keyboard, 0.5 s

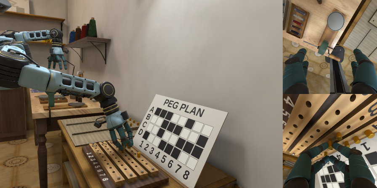R -46 309 708, 42 90 -10, 22 0 97, 7, tips 19 -10 131, 19 13 131, -19 5 129, -19 -7 129. L -572 43 1338, 0 100 0, 84 0 -55, 112, tips 19 66 131, 19 -66 131, -19 -66 131, -19 66 131. Base. Camera 383, 1 15 99, 100 -4 0

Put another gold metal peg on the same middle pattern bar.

R> f9 x7 thumb 0 -9 4 index 0 12 7 middle 0 8 4 ring 0 -7 5
